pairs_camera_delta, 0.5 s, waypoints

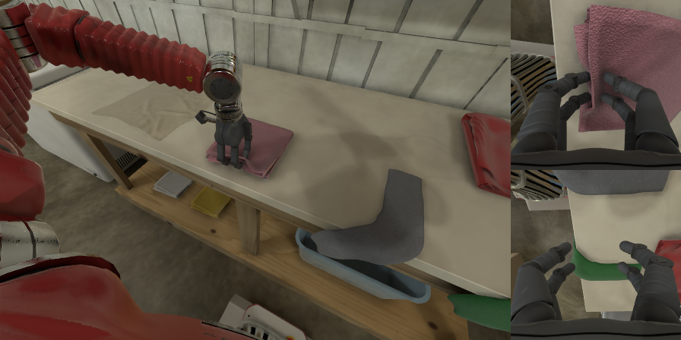R 458 69 317, 0 66 75, 46 -66 59, 70, tips 18 -43 147, 18 43 147, -18 43 147, -18 -43 147. L -51 -34 583, 4 59 81, 36 -76 54, 17, tips 18 18 145, 18 -15 145, -18 -15 146, -18 17 145. Camera 440, 0 -66 -75

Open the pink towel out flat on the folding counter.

R: position x=+0 y=+0 z=+0 grip=+1 thumb thumb_x=+0 thumb_y=+0 thumb_z=+0 index index_x=+0 index_y=+0 index_z=+0 middle middle_x=+0 middle_y=+0 middle_z=+0 ring ring_x=+0 ring_y=+0 ring_z=+0 | L: position x=+1 y=-3 z=-2 rotation rx=-1.4 ry=-0.5 rz=+0.5 grip=+48 thumb thumb_x=+0 thumb_y=+23 thumb_z=+2 index index_x=+0 index_y=-25 index_z=+2 middle middle_x=+0 middle_y=-26 middle_z=+2 ring ring_x=+0 ring_y=+23 ring_z=+2
